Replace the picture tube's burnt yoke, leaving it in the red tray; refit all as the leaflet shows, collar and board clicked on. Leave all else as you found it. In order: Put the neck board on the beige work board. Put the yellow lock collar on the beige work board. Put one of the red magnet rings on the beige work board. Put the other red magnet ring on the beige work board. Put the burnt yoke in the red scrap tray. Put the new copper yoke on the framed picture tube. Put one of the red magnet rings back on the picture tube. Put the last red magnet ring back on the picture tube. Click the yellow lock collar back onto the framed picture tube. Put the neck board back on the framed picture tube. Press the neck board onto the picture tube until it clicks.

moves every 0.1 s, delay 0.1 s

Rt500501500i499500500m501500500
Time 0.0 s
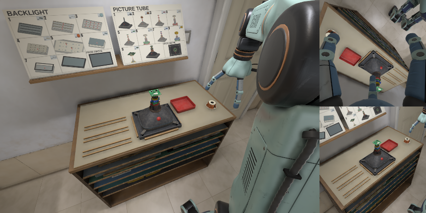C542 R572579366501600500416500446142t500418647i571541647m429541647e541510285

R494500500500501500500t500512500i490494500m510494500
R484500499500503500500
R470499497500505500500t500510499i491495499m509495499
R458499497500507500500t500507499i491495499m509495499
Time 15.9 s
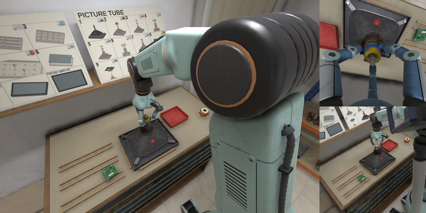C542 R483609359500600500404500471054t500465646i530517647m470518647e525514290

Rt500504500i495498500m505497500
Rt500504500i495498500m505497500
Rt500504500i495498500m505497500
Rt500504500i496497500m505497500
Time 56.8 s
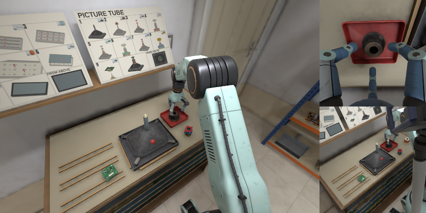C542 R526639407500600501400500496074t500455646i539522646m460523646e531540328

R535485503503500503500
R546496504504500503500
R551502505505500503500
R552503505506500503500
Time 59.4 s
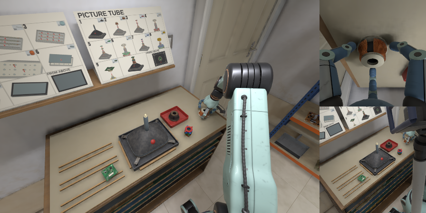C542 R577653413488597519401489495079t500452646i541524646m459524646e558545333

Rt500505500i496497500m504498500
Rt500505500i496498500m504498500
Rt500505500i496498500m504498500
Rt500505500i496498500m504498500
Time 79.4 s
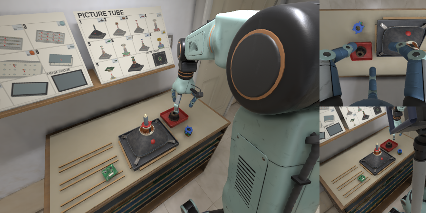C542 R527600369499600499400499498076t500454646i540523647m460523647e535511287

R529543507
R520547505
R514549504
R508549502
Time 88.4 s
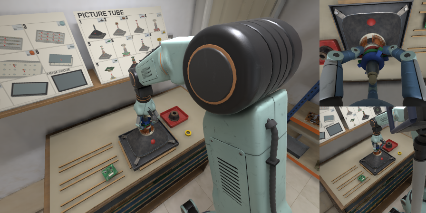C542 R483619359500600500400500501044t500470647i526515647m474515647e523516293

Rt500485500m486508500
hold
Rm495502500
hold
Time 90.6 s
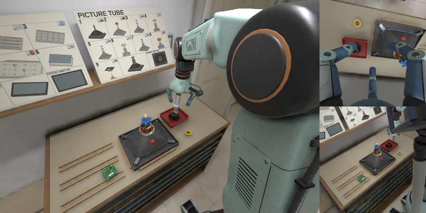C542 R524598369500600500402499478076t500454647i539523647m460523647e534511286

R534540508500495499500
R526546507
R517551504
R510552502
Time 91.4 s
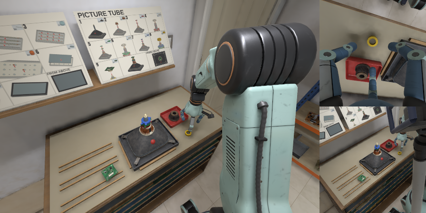C542 R543637373500600500404500470076t500454647i539523647m460523647e537520306

R500512500
hold
hold
hold
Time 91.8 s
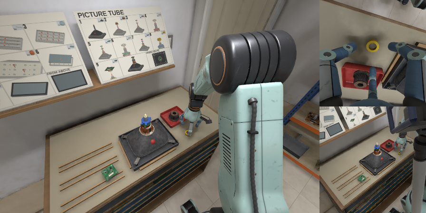C542 R543644373500600500404500470076t500454647i539523647m460523647e537522310

R500500500
R500504500t500511500i491495500m510495500
R500510500t500504499i495497499m505497499
R500517500t500504500m503498500
R500522500t500501500i499499500m501499500
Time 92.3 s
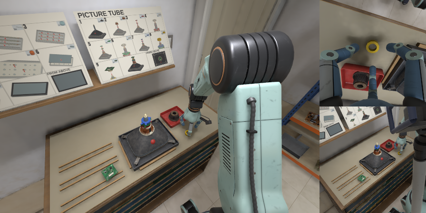C542 R543646373500600500404500470064t500460647i534520647m466520647e537523311

R500522500t500505499i495497499m505497499
R500518500t500505500i496498500m504498500
R500512500m504498499
Rt500503500i497498500m504498500
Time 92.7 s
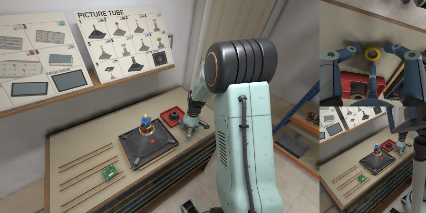C542 R543655373500600500404500470056t500464646i531518646m469518646e537527316

Ri498499500m502499500
Rt500499500i501500500m499501500
Rt500499500
Rt500504500i496498500m503498500
Rt500504500i496498500m503498500
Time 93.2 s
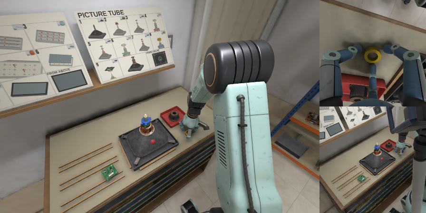C542 R543657373500600500404500470053t500465646i530517646m470517646e537528317

Rt500504500
Rt500504500i496498500m503498500
Rt500504500m503498500
Rt500504500i496498500
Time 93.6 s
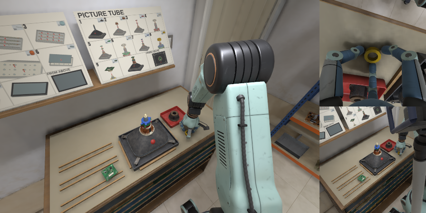C542 R543656373500600500404500470043t500471646i525515646m474515646e537528317

Rt500504500i496498500m503498500
Rt500504500i496498500m503498500
Rt500504500i496498500m503498500
Rt500499500i496497500m503498500
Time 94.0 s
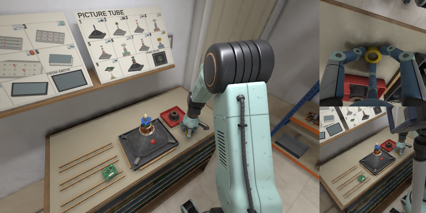C542 R543656373500600500404500470035t500476647i522513647m477513646e537528317

Rt500502499i497498499m503499499
Rt500505498i493496497m506497498
Rt500506498
Rt500506498i493496497
hold
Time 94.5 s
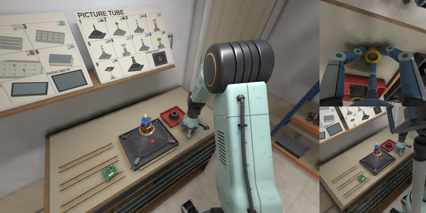C542 R543656373500600500404500470033t500476646i521512646m478512646e537528317

Rm506496498
hold
R500496500
R500488500
R500476500
R500464500
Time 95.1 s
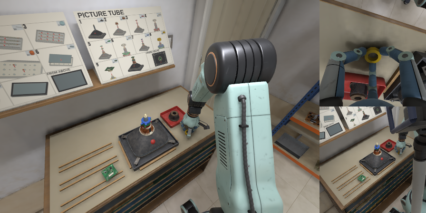C542 R543654373500600500404500470033t500476646i521512646m478512646e537527315

R500456500
R501452500
R500449500
R497448499
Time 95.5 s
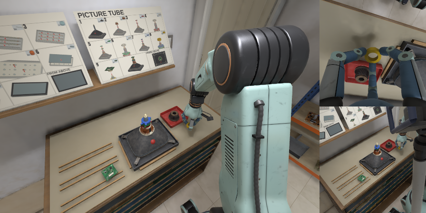C542 R543636373500600500404500470033t500476646i521512646m478512646e537519305

R493450498
R489451498
R482453496
R474458494
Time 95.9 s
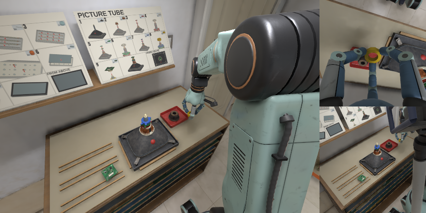C542 R540613372500600500404501471033t500476646i521512646m478512646e536514293

R467463493
R461471491
R456479489
R453486489
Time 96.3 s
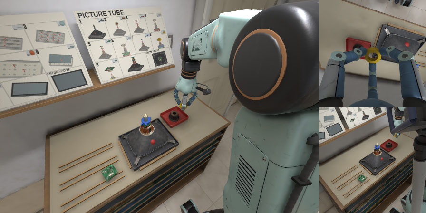C542 R526597369501600500404501471033t500476646i521512646m478512646e534511285

R450492489
R449497488
R450500488
R452500489
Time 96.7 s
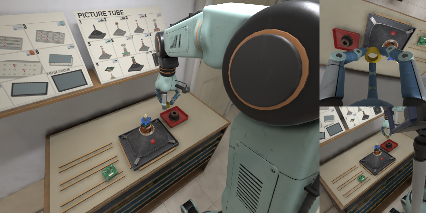C542 R504592364501600500404501471033t500476646i521512646m478512646e532511284

R458503490
R468507492
R479510495
R490513498
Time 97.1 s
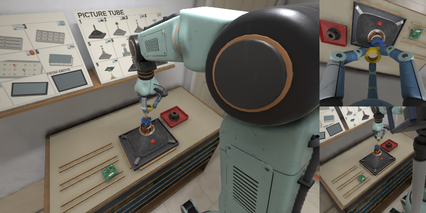C542 R486594360501600500404501471033t500476646i521512646m478512646e528512286

R497512499
R499506500500500501500
R500501500
hold
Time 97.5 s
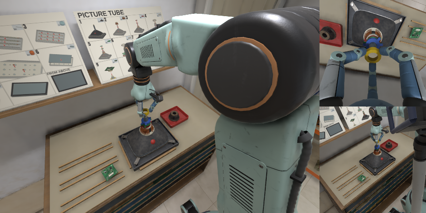C542 R483598359500600500404500471033t500476646i521512646m478512646e527513287

hold
hold
R500506500
R500512500
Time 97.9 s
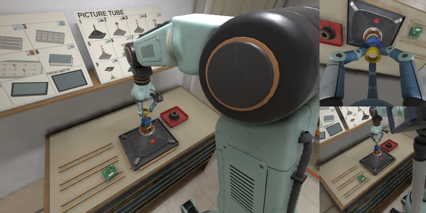C542 R483598359500600500404500471033t500476646i521512646m478512646e527513287

R500514500t500505499i494496498m507497497
R500513500
R500512500
R500512500
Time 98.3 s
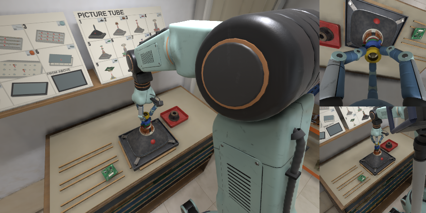C542 R484604359500600500404500471033t500476647i521512647m479512646e526513288

R500512500
R500510500
R500506500
hold
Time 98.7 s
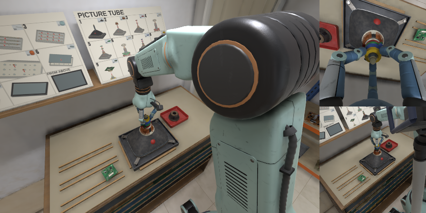C542 R484609359500600500404500471033t500476647i521512647m479512646e525514290

hold
Rt500508497i489494496m509493496
R500501500t500519491i476486486m523486487
R500504500t500531482i464479472m535479473
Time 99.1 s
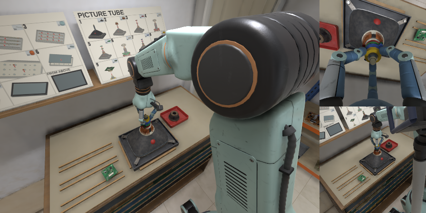C542 R483609359500600500404500471032t500477647i521512646m479512646e525514290

R500507500t500534478i460477466m539477467
R500510500i461477468
R500512500m539478469
R499515500i461477468
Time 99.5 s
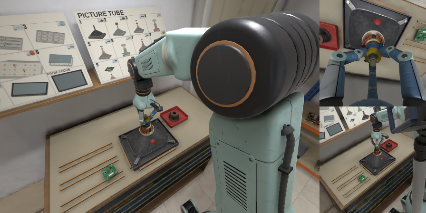C541 R483610359500600501404500471029t500478645i520512645m479511645e525514290

R499518500
hold
hold
R500512500
R500507500
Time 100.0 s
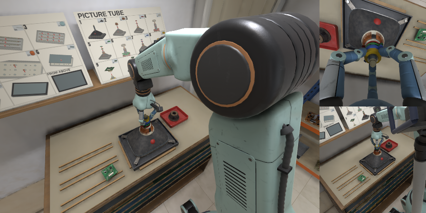C541 R483610360499600501404500471029t500478645i519511644m479511644e524514291

R500502500
R500498500
R500498500
hold
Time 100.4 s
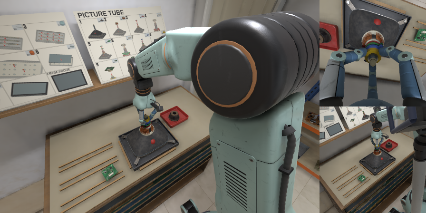C542 R484610359500600500404500471030t500478645i520511645m479511645e525514290

hold
Rt500528484i466480474m534481475
Rt500523489i471483482m528484483
R499497500t500517493i478487488m522488489
R500495500t500511496i485491493m514492494
Rt500509497i488493495m511494496
Rt500507497i490495495m509495496
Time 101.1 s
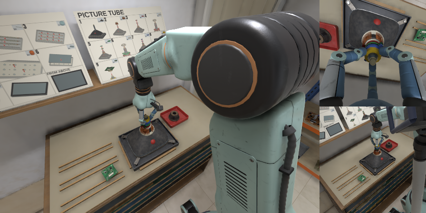C542 R484609359500600500404500471031t500477646i520512646m479512646e525514290

Rt500506498i492495496m508496497
Rt500505498i493496497m507497497
R500497500t500504499i495497498m505498498
Rt500502499i498499499m502499499
Rt500499500i501500500m499500500
Rt500497500i502501500m497501500
Rt500495500i504502500m496502500
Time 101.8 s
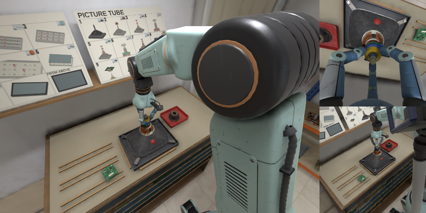C542 R484608359500600500404500471035t500475647i522513647m478512646e525514290

Rt500492500i507504500m493504500
Rm495504500
hold
hold
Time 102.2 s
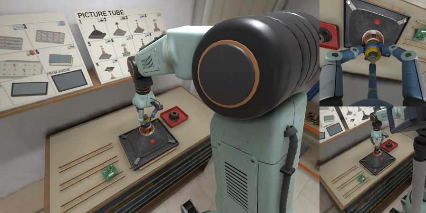C542 R484608359500600500404500471049t500468647i528516647m472516646e525514289

hold
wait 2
R500490500t500488500i510506500m490506500
R500480500m489506500
R498473498t500490500m491505500
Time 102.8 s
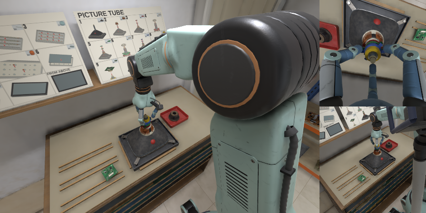C542 R484607359500600500404500471056t500464647i531518647m469518647e525514289

R495471495
R488479487
R479489479499501500500
R471496471
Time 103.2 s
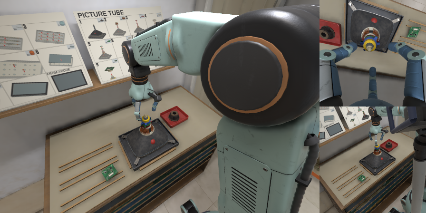C542 R481596356500600501404500471075t500454647i539522647m460523647e527512285

R466500466500501500500
R463501463500502500500
R463503462
R464508464499501501500
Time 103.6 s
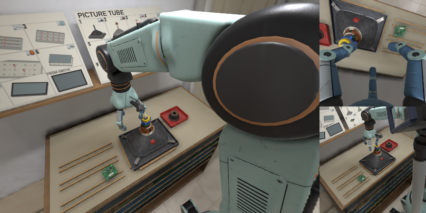C542 R466595342500600501404501473076t500454647i539523647m460523646e526511282

R465513465499502501500
R467521467
R470530470499501500500
R475537476
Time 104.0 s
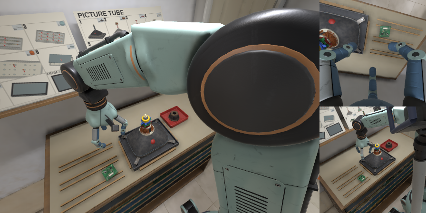C542 R451601327500600500403500475076t500454647i539523647m460523646e520513282

R481543481
R487548486500500501500
R492549492
R496549496
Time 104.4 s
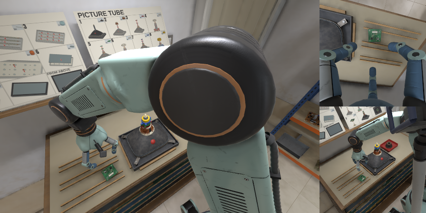C542 R442619318500600500403500476076t500454647i539523647m460523646e511517284

R498546499
R500536500
R500523500
R501512500
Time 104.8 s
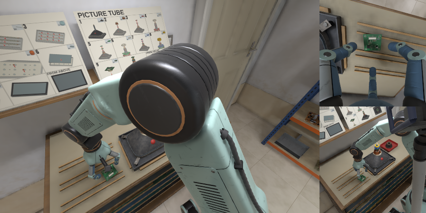C542 R441639317500600500403500476076t500454647i539523647m460523646e502522288

hold
R500500500
hold
R500501500
R500507500
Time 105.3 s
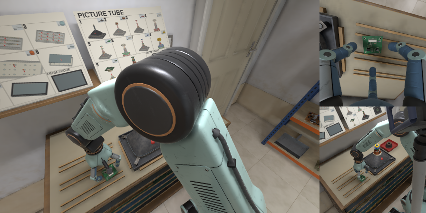C542 R441642317500600500403500476076t500454647i539523647m460523646e501523289

R500514500
R500521500
R500525500
R500522500
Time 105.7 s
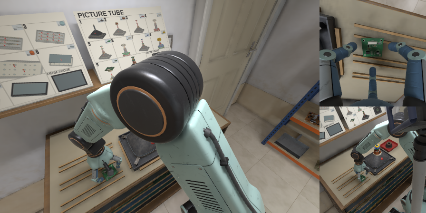C542 R441648317500600500403500476076t500454647i539523647m460523646e498525290

R500516500
R500509500
hold
hold
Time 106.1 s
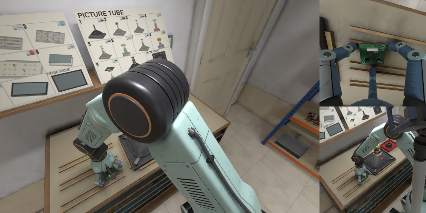C542 R440655317500600500403500476076t500454647i539523647m460523646e495529292

Rt500505500i495498500m504498501
hold
Rt500505500i495497500
Rt500505500i499500500m504497500
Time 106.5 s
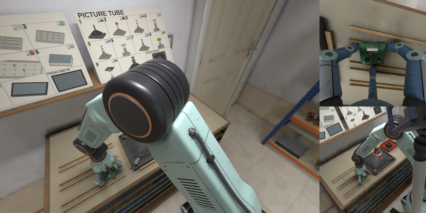C542 R440655317499600500403499476071t500458647i537521647m461523647e495529292

Rt500505500m505497500
Rt500506500m501500500
Rt500502499i496498499m502499499
Rt500504499i491495498m507496499
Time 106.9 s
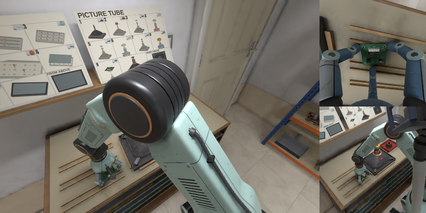C542 R440655317499600500403499475067t500463647i538522647m462522647e495528292

Ri490493498m508495499
Rt500505499i490494498m508496499
Rm504499500
Ri492495498m502499500
